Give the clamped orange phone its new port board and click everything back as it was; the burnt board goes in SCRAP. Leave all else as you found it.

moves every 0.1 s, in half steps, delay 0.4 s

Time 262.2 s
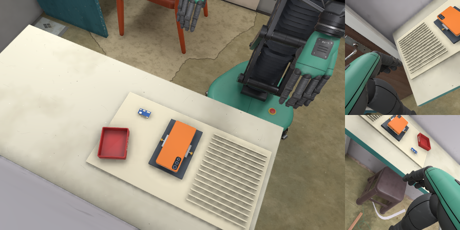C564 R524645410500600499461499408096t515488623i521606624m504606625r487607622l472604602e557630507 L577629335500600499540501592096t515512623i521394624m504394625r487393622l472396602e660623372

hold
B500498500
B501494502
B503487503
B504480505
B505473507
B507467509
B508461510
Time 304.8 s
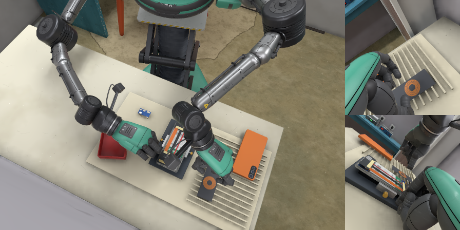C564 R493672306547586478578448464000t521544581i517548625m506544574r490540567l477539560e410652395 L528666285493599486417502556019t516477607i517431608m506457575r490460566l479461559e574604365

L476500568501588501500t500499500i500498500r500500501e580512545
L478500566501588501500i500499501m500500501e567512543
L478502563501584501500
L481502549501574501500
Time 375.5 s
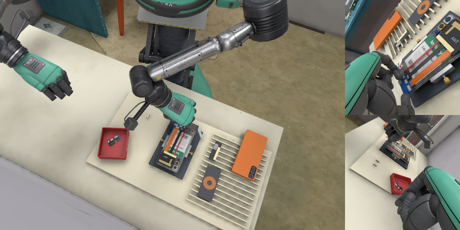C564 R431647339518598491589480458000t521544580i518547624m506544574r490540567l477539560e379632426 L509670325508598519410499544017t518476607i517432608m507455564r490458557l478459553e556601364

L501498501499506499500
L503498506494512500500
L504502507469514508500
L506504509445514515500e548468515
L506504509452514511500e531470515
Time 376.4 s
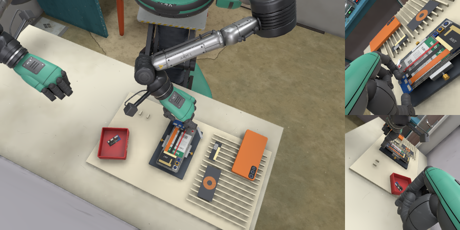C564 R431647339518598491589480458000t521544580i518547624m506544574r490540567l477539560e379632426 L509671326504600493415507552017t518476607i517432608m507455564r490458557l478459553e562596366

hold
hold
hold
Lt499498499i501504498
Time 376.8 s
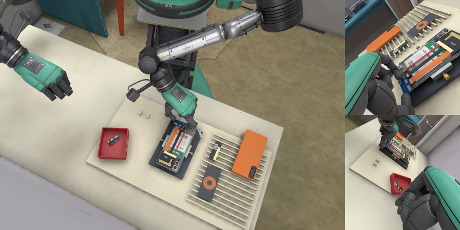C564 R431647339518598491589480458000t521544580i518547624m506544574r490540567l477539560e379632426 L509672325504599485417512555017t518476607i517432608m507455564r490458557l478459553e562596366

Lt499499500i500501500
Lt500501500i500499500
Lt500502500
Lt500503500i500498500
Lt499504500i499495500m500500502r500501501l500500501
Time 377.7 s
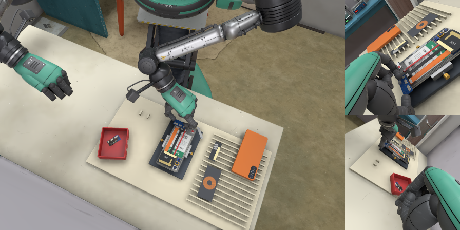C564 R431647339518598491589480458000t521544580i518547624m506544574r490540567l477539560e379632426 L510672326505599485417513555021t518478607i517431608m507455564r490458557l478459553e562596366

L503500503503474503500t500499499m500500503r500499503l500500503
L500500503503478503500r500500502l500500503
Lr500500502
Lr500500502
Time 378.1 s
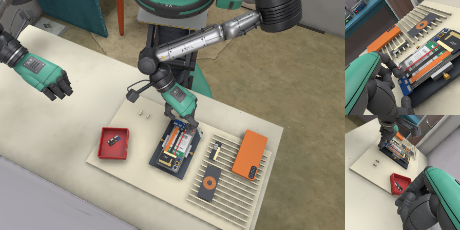C564 R431647339518598491589480458000t521544580i518547624m506544574r490540567l477539560e379632426 L510672326506599485416513554023t517480607i516427608m507456571r490460562l478460556e561597366

hold
L501500501
L501502501500502500500
L501502501500504500500
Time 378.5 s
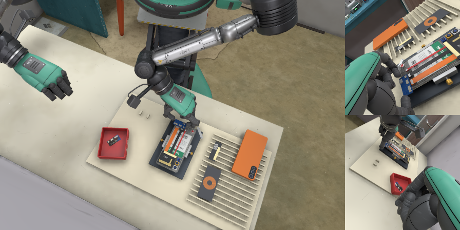C564 R431647339518598491589480458000t521544580i518547624m506544574r490540567l477539560e379632426 L510672326506599487410511543022t517479606i517427607m507456574r490460566l478461559e560598365

hold
hold
Lt500497500i500502500
Lt501495500i501505500
hold
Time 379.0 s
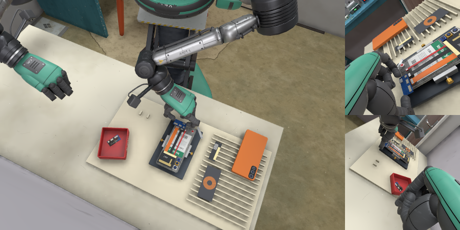C564 R431647339518598491589480458000t521544580i518547624m506544574r490540567l477539560e379632426 L510672326505599487411511545022t517479606i517427607m507456574r490460566l478461559e560598365

Li500505500
Lt499502500i500501500
Lm500500499r500500499
Lm500500498r500500498l501500499
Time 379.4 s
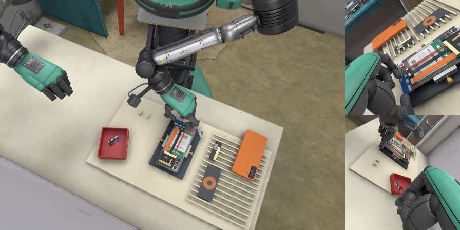C564 R431647339518598491589480458000t521544580i518547624m506544574r490540567l477539560e379632426 L510672326505599487411511545017t517475606i517431607m507456574r490460566l478461559e560598365

Lt500499500i500501500
Ll500500499
Lr500500499l500500499
hold
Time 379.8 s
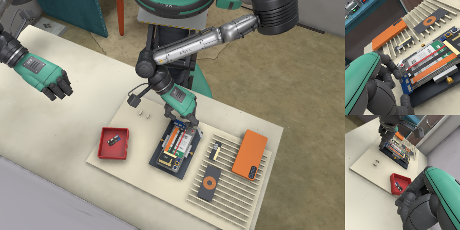C564 R431647339518598491589480458000t521544580i518547624m506544574r490540567l477539560e379632426 L510672326505599487411511545018t517477606i517432607m507456573r490460565l479461559e560598365

Lm500500499
hold
L500498500
hold
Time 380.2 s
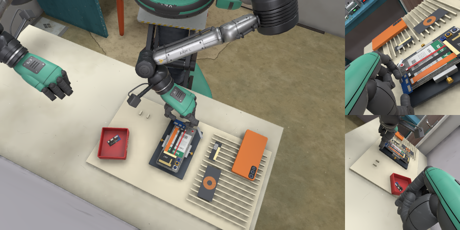C564 R431647339518598491589480458000t521544580i518547624m506544574r490540567l477539560e379632426 L510672326505599487411511545017t517476607i517432608m507456572r490460564l479461557e560598365

L500496500
Li500502500
hold
hold
hold
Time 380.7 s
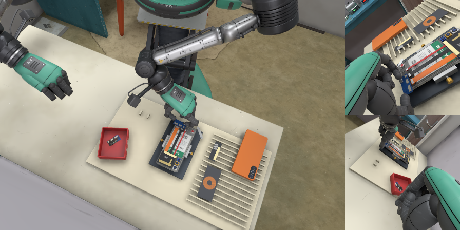C564 R431647339518598491589480458000t521544580i518547624m506544574r490540567l477539560e379632426 L510672326505599487411511545017t517476606i517432608m507456571r490460564l479461557e560598365

L500498500503496497500t500497499i501504498r500500499l500500499
L500494500507494493500t500496499i501505498m500500497r500500497l500499498
L500492500517494489500l501499498
L503490500526498486500m500500497r500499497l501499498
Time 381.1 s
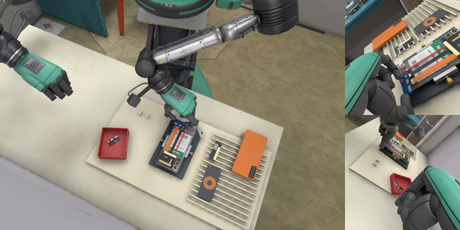C564 R431647339518598491589480458000t521544580i518547624m506544574r490540567l477539560e379632426 L510672326505599487411511545017t517476607i517432608m507456571r490460564l479461557e560598365

L506492497531498483500m500500497l500499498
L504492496531498481500t500496498r500499498e462508498
L503494494530498479500l500500499
L503494494530496479500
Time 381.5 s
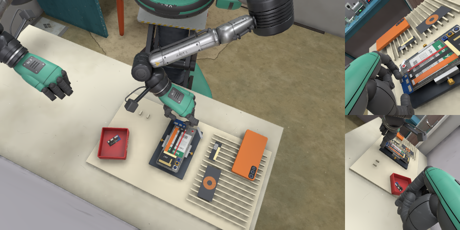C564 R431647339518598491589480458000t521544580i518547624m506544574r490540567l477539560e379632426 L510670326513599499411512543017t517476607i517432608m507456568r490459561l479460555e557599365

L504498496530496482500e452514499
L501498496529496483500e440500508
L501496496524498485500e442494512
L500496497521498488500e449496513
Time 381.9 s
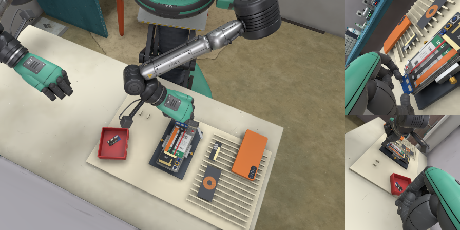C564 R431647339518598491589480458000t521544580i518547624m506544574r490540567l477539560e379632426 L512669326526594521411514544017t517476607i517432608m507456566r490459559l478459553e549602364

L500498497513500493500
hold
hold
hold
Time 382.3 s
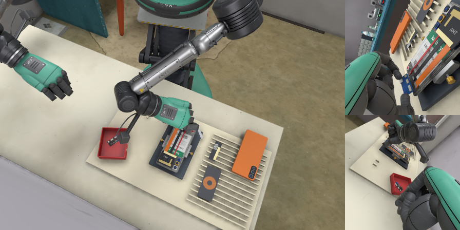C564 R431647339518598491589480458000t521544580i518547624m506544574r490540567l477539560e379632426 L512668326535585540412515545017t517476607i517432608m507456566r490459559l479459553e538602366

L500500500506500497500e483498505
L499502499513498493500e460504511
L499504496517498492500e456510515
L499504496516498493500e459514512
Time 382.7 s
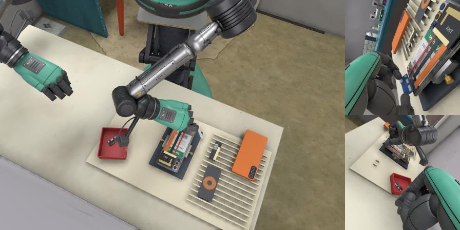C564 R431647339518598491589480458000t521544580i518547624m506544574r490540567l477539560e379632426 L512668326536584540412515546017t517476607i517432608m507456566r490459559l479459553e536602366

L500502497510500496500
L500504500
hold
hold
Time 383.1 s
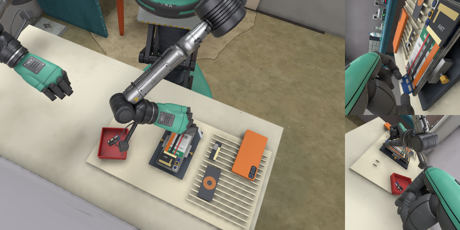C564 R431647339518598491589480458000t521544580i518547624m506544574r490540567l477539560e379632426 L512668325539578549412515546017t517476607i517432608m507456566r490459559l479459553e528603369

hold
L497500500501498501500e493500504
Le487504504
L496500499503498503500
hold
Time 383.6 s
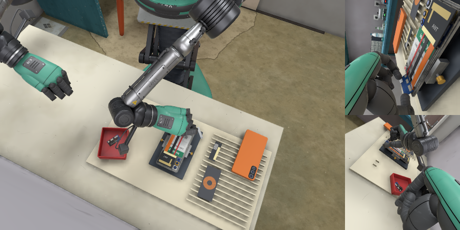C564 R431647339518598491589480458000t521544580i518547624m506544574r490540567l477539560e379632426 L512669325540577551413514547017t517476607i517432608m507456566r490459559l479459553e527604369

L497500497503500503500
L499500499501500504500
L499500499501500504500
L499500499501500504500
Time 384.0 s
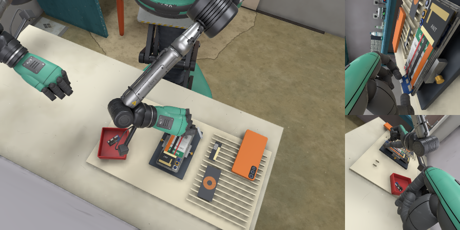C564 R431647339518598491589480458000t521544580i518547624m506544574r490540567l477539560e379632426 L512669325538576552412512546016t517475606i517432608m507456566r490459559l479459553e526605369

hold
L500500500501500501500
L499500499501500501500
L500500497501500504500e507504493
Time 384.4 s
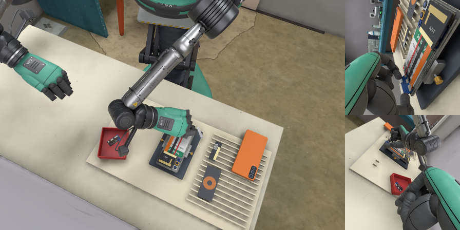C564 R431647339518598491589480458000t521544580i518547624m506544574r490540567l477539560e379632426 L511669325536577553412510546016t517475606i517431608m507456566r490459559l479459553e526605369

L500500497501502504500e511502494
Le510502496
L500500500501500501500
L500502500501500504500
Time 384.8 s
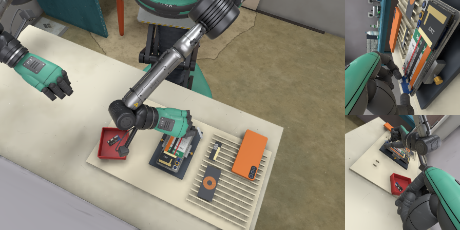C564 R431647339518598491589480458000t521544580i518547624m506544574r490540567l477539560e379632426 L511669325535577554411508546016t517475606i517431608m507456566r490459559l479459553e527605368

hold
hold
hold
hold
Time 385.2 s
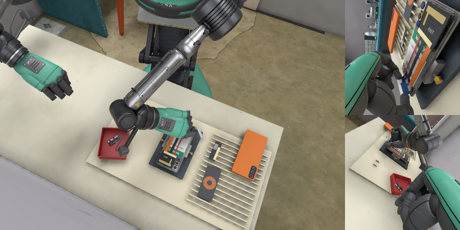C564 R431647339518598491589480458000t521544580i518547624m506544574r490540567l477539560e379632426 L511669325534577554412506546016t517475607i517432608m507456566r490459559l479459553e529605368

L501500499500502500500
L501500499499506501500e510500493
L501500499499506501500e516498496
L501500499496506501500e514494497
hold
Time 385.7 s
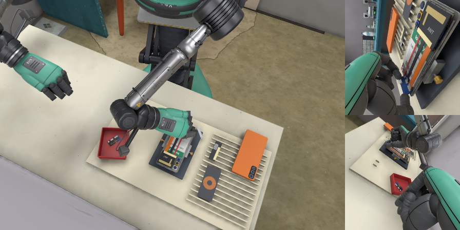C564 R431647339518598491589480458000t521544580i518547624m506544574r490540567l477539560e379632426 L511669325533577554412505547016t517475607i517432608m507456566r490459559l479459553e529605368

hold
hold
L500500500496500504500
L501500501490500507500e527488496
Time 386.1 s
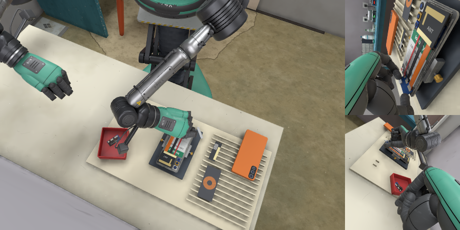C564 R431647339518598491589480458000t521544580i518547624m506544574r490540567l477539560e379632426 L512669324534579551414505550017t516475607i517432608m507456566r490459559l479459553e532604367

L503500503483500511500
L503502503479498515500
L503502503476498518500e552472499
L503502503476498518500
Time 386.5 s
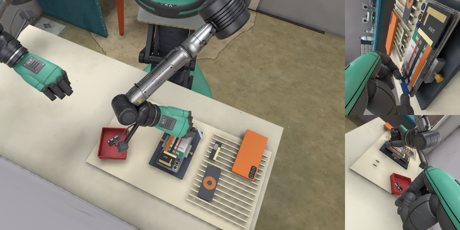C564 R431647339518598491589480458000t521544580i518547624m506544574r490540567l477539560e379632426 L512670324533581548414505550017t517475607i517432608m507456566r490459559l479459553e534602367

L503500503479496518500e552486496
L501498501481496515500t499496499
L501500501487498515500
L501500501491498511500
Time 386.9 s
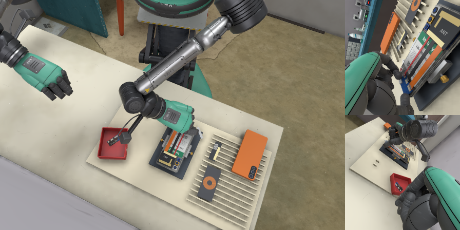C564 R431648339518598491589480458000t521544580i518547624m506544574r490540567l477539560e379633426 L512671325523591534413503549017t517476607i517432608m507456566r490459559l479459553e544597366

hold
hold
L499500501500498503500
L500500503499498504500
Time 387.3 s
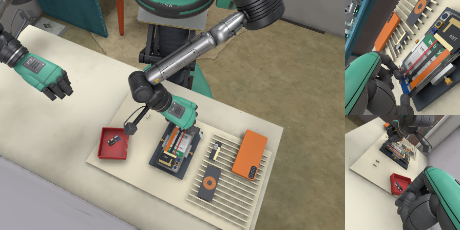C564 R431647339518598491589480458000t521544580i518547624m506544574r490540567l477539560e379632426 L512671324512596524412499547017t516476607i517432608m507456566r490459559l479459553e551595366

L497500503497498503500
L494500506496500501500
L491500506
L493500504
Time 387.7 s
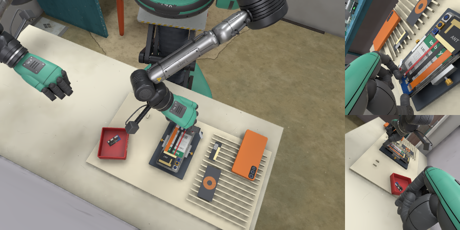C564 R431647339518598491589480458000t521544580i518547624m506544574r490540567l477539560e379632426 L511671325510597523411498546017t516476607i517432608m507456566r490459559l479459553e552594367

L494500503
L494500503
hold
hold
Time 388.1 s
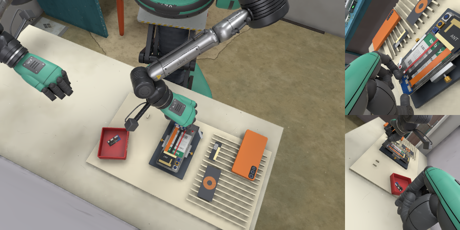C564 R431647339518598491589480458000t521544580i518547624m506544574r490540567l477539560e379632426 L510671325509597521411498546017t516476607i517432608m507456566r490459559l479459553e552594367

hold
L500496500494502494500
L499492501490504490500
L499490501486504491500
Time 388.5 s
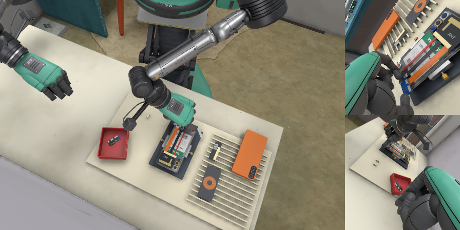C564 R431647339518598491589480458000t521544580i518547624m506544574r490540567l477539560e379632426 L509671326509597522411498546017t516476607i517432608m507456566r490459559l479459553e551594367

L499488501483504497500
L500486500480502500500
L500486497482502501500e514492503
L497488494487502504500e516504496
L496490493493500504500e511508494
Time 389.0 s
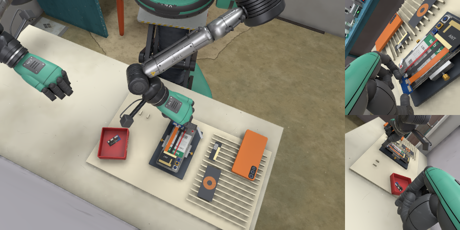C564 R431647339518598491589480458000t521544580i518547624m506544574r490540567l477539560e379632426 L509669325515598514413506548017t516476607i517432608m507456566r490459559l479459553e550592368

L497492491e503506497
L497492491e499504499
L497498494
L499502499
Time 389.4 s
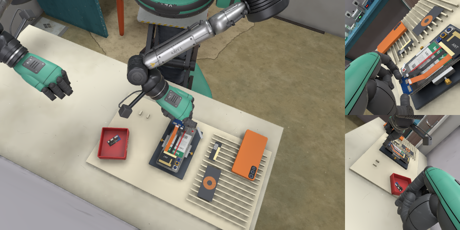C564 R431647339518598491589480458000t521544580i518547624m506544574r490540567l477539560e379632426 L509667324513599503413510548017t516476607i517432608m507456566r490459559l479459553e552592368

L501506504
L503508506
L504512507503500497500
L504514507509500494500
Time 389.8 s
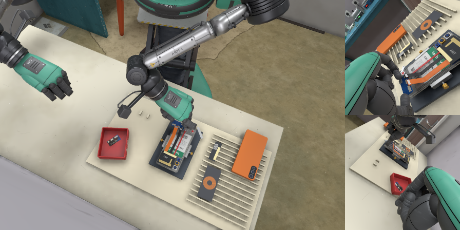C564 R431647339518598491589480458000t521544580i518547624m506544574r490540567l477539560e379632426 L508666323513599502413510548017t516476607i517432608m507456566r490459559l479459553e552592368

L503514506510500493500
L500512503509500492500
L500510503
L501508501501500496500
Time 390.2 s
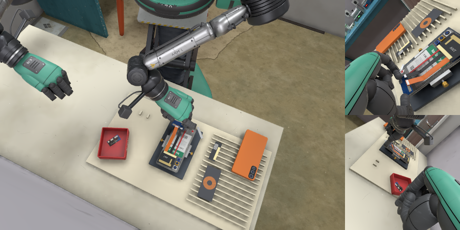C564 R431647339518598491589480458000t521544580i518547624m506544574r490540567l477539560e379632426 L509668324514599504413511548017t516476607i517432608m507456566r490459559l479459553e552594367

hold
L500502500499500499500
L500502500499500499500
hold
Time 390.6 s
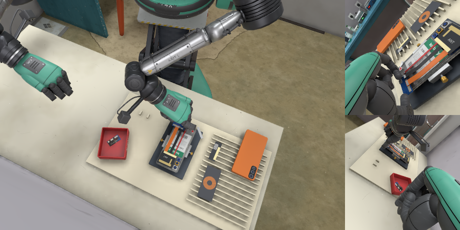C564 R431647339518598491589480458000t521544580i518547624m506544574r490540567l477539560e379632426 L509671325519598509413512548017t516476607i517432608m507456566r490459559l479459553e549595366

hold
L501500499503500503500
L503500497504500507500
L504502496507500510500
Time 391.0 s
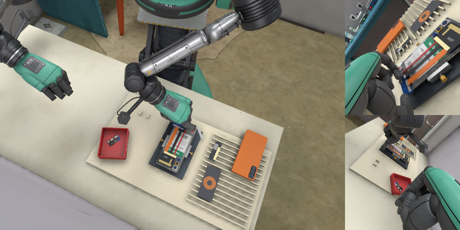C564 R431647339518598491589480458000t521544580i518547624m506544574r490540567l477539560e379632426 L509671325520598508414514548017t516476607i517432608m507456566r490459559l479459553e549596366

L506502497508500511500
L507500496508498509500
L507500496506500506500
L506500497504500501500
